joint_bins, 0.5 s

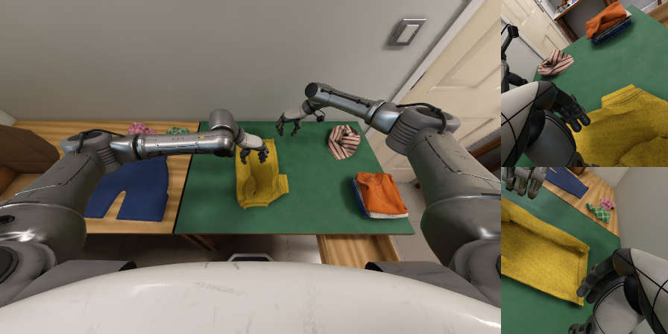R joints 64 42 -68 67 110 -55 -57, 730 -181 897, 0 0 -100, 16 99 0, 37, tips 14 25 134, 25 77 136, 6 77 135, -11 77 132. L joints 55 40 -72 115 57 -54 12, 539 -10 928, 0 3 -100, -26 96 3, 53, tips 13 -16 134, 25 -86 135, 6 -85 135, -11 -86 132. Torso joints 810. Base. Head 0 56. Camera 128 0 1496, 55 0 -83, 0 -100 0

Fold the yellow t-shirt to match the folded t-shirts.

132 103 131 97 125 123 117 90 128 128 128 128 128 128 128 128 128 128 128 128 129 94 118 118 110 118 141 132 128 128 128 128 128 128 128 128 128 128 128 128 128 128 128 128 128 128
